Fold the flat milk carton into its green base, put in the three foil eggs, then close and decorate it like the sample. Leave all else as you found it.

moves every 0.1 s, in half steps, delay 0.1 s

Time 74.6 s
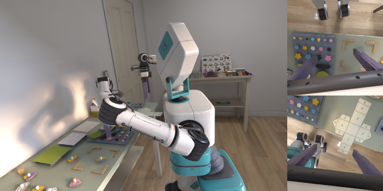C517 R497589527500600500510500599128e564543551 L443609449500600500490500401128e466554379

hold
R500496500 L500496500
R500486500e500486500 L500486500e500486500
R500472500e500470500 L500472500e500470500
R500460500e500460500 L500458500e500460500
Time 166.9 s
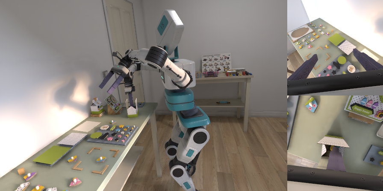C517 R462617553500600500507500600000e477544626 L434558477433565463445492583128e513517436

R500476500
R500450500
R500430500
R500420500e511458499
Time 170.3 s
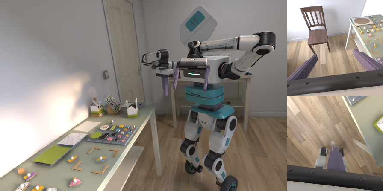C517 R527587508500600500449500586000e503530579 L547558430466564431408492538128e636517441

B539501527
L501502497 B547501532
B554502537
R499500498 B559503541
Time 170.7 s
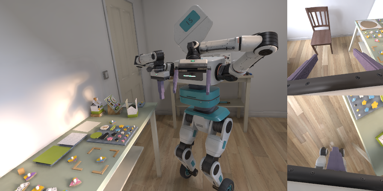C517 R518587490500600500442500581000e489530561 L544558414472565429405492529128e632517433

R501500497500498500500 B563503543
B566503545
B568503547
B568503547
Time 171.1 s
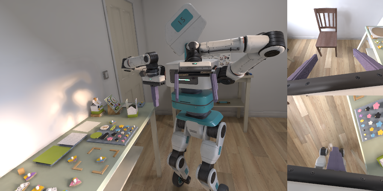C517 R507587459500600500431500572000e470530527 L543558388482565426402492516128e628517419

B567502546
B564502544
B560502541
B554502537
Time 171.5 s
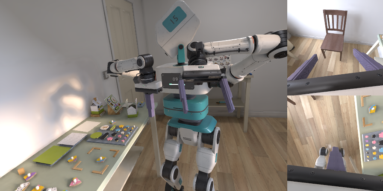C517 R499587427500600500421500562000e453530489 L545558362493565424400492503128e625517404

B548502532
L501498502 B540501527
B532501522
B522500516
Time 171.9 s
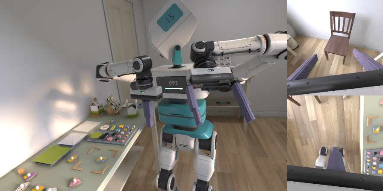C517 R497587405500600500416500554000e445530460 L549558344500565424401492493128e624517393

L499498503 B513500509
B504500502
B500500495
B499500488
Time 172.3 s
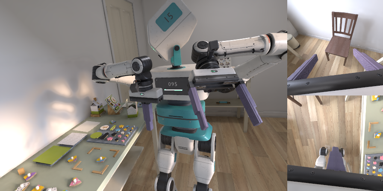C517 R496587399500600500415500552000e443530450 L549558339501565424401492491128e624517389

B500500481
B500500474
R498500501500502500500 L497500499 B500500468
B500500462
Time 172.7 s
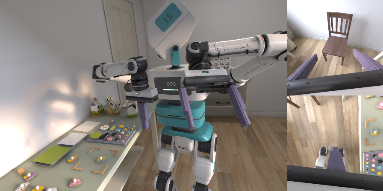C517 R491587403500600500418500558000e441530457 L540558340496565424400492498128e618517386

R498500501 B500500455
L500500500500502500500 B500500449
R498500501 L498500501 B500500444
B500500440
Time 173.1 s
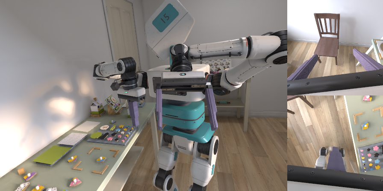C517 R479587413500600500428500569000e438530471 L519558343485565425401492512128e604517377

B499500435
B499500430
B499500426
B500500424
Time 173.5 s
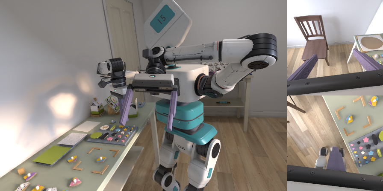C517 R466587429500600500443500582000e437530494 L490558353470565430406492532128e582517369

B500500421
B499500419
L498500501 B499500417
B499500416
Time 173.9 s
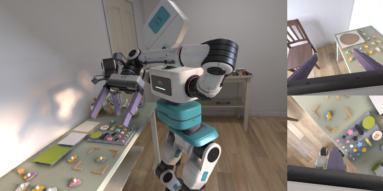C517 R454587451500600500465500594000e441530521 L459558371454565439416492554128e552517365

B499500416
B499500416
R501500502 B500500417
B500500418
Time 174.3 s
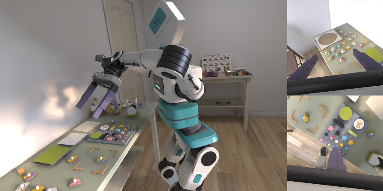C517 R448587477500600500490500599000e453530547 L433558398440565453433492574128e521517369

B499500420
B499500422
B499500425
B499500429
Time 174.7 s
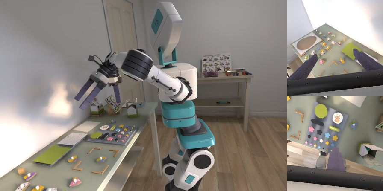C517 R448587502500600500514500599000e471530569 L415558429431565468452492588128e493517379

L502500499 B500500433
B500501437
R499500498 B500500442
L499500498 B499500448
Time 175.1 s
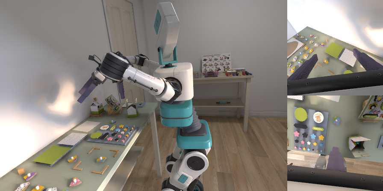C517 R453587522500600500534500594000e489530584 L406558457426565483471492595128e472517393

B499500454
B500500459
B500500465
B500500472
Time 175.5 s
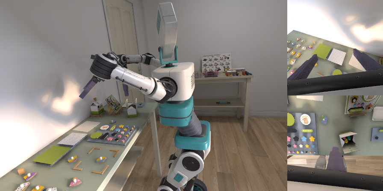C517 R459587534500600500546500589000e504530592 L403558477424565493484492598128e459517405

L501500497 B500500479
B500500485
R499500498 B500500492
hold
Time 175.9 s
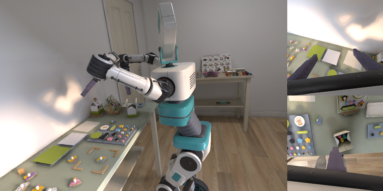C517 R461587540500600500551500586000e511530595 L402558485424565498490492599128e454517412

hold
hold
hold
hold
R502504508494508497540 L504510516497510499478
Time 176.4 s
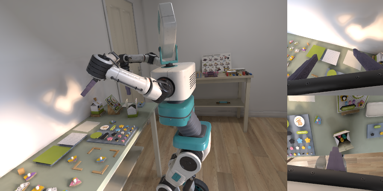C517 R461587540500600500551500586000e512530595 L402558486424565498490492599128e453517412

R503508519485516492540 L507522535496522497500
R503512528481522490540 L512530548496530497500
R505512527478524489540 L514534552496534497500
R505512527478524489540 L515536553495536498500
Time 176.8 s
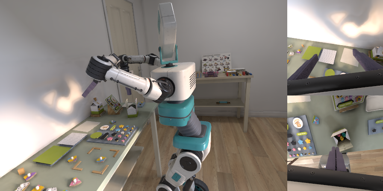C517 R462588543505599491560505580012e514533599 L404562492425566507504494600114e452519412

R503512528478526489540 L515536553494536497500
R503512528477526487540 L519536553495536496500e493512499
R504512529477526487531 L520534550495536496500
R503510528478524489500 L519534549496536497500
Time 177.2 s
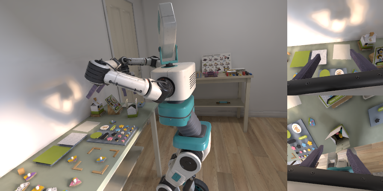C517 R463591549510596473575511565093e519540607 L407570504431568523530498595106e450523413

R502510529478524489500 L519536549496536497500
R502510529478526489500 L523536547494536497500
R502510529478526489500 L526536545494536497500
R502510529477526487500 L532534542496536497500
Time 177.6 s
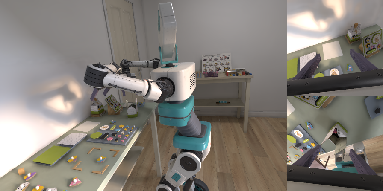C517 R463593555511589455587514548104e525547613 L412577514440571538555501584106e447526413

R500510530477524487500 L532534539496536497500e493512504
R500510530478524489500 L536536537494536497500
R501510531476526490500 L539536536494536497500
R501510531476526490500 L544536531495534496500
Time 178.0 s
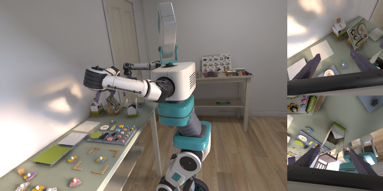C517 R464595562508579439595512528104e531553617 L419585523454574550575503566106e445529415

R500508530478526489500 L546536527495534496500
R499508528478524489500 L552536524495536496500
R498508530478524489500 L556536520495536496500
R499508528480522488500 L563534516494536497500
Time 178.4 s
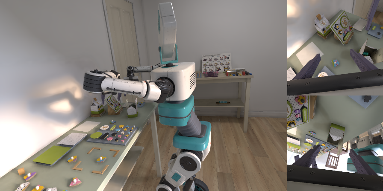C517 R464597568501567425600507507104e538559620 L429593529470577557590503544106e443533417

R499506523484518491500 L569534511495536498500e495508507
R500504513491510496500 L574536503496536497500e497510506
L580536496495536496500e496512505
L582536492494534497500e494512506
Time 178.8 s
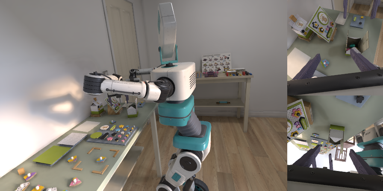C517 R463599573495557418600500494104e542562622 L444601532487579559598502518106e442536418

Re500492500 L580536493494532497500e493512513
L557538506496522497500e490512524
L527538517499512498500
L509526513
